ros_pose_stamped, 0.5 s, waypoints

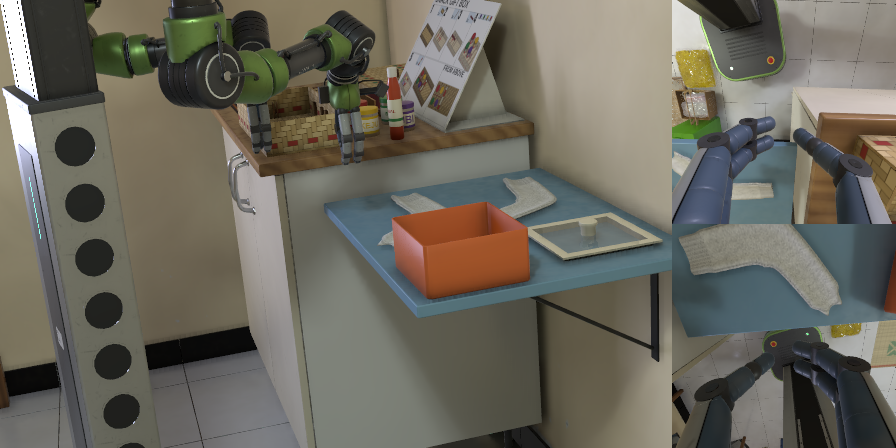R 401 -28 157, -1 0 -100, -21 -98 0, 20, tips 0 -19 146, 12 18 146, -12 18 146. L 311 194 158, 0 0 -100, 27 96 0, 19, tips 0 19 146, 12 -18 146, -12 -18 146. Base. Camera -418 -1750 611, 39 87 -30, 89 -44 -10
right_pose: {position: {x: 0.4007, y: -0.0280, z: 0.1569}, orientation: {x: 0.994, y: -0.106, z: -0.006, w: 0.000}}
right_gripper: {position: 0.0196}
right_thumb: {thumb_x: 0.0000, thumb_y: -0.0190, thumb_z: 0.1455}
right_index: {index_x: 0.0115, index_y: 0.0177, index_z: 0.1463}
right_middle: {middle_x: -0.0115, middle_y: 0.0177, middle_z: 0.1463}
left_pose: {position: {x: 0.3115, y: 0.1940, z: 0.1582}, orientation: {x: -0.139, y: -0.990, z: 0.002, w: 0.002}}
left_gripper: {position: 0.0193}
left_thumb: {thumb_x: 0.0000, thumb_y: 0.0187, thumb_z: 0.1458}
left_index: {index_x: 0.0115, index_y: -0.0177, index_z: 0.1463}
left_middle: {middle_x: -0.0115, middle_y: -0.0178, middle_z: 0.1463}
base: {forward: 0.0000, left: 0.0000, turn_left: 0.000}

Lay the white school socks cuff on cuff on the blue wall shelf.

right_pose: {position: {x: 0.3918, y: -0.0234, z: 0.1608}, orientation: {x: 0.994, y: -0.106, z: -0.001, w: 0.001}}
right_thumb: {thumb_x: 0.0000, thumb_y: -0.0191, thumb_z: 0.1458}
right_index: {index_x: 0.0115, index_y: 0.0181, index_z: 0.1465}
right_middle: {middle_x: -0.0115, middle_y: 0.0181, middle_z: 0.1465}
left_pose: {position: {x: 0.3023, y: 0.1989, z: 0.1604}, orientation: {x: -0.138, y: -0.990, z: 0.000, w: -0.002}}
left_gripper: {position: 0.0195}
left_thumb: {thumb_x: 0.0000, thumb_y: 0.0189, thumb_z: 0.1459}
left_index: {index_x: 0.0115, index_y: -0.0181, index_z: 0.1464}
left_middle: {middle_x: -0.0115, middle_y: -0.0181, middle_z: 0.1464}
base: {forward: 0.0330, left: -0.0204, turn_left: -0.062}
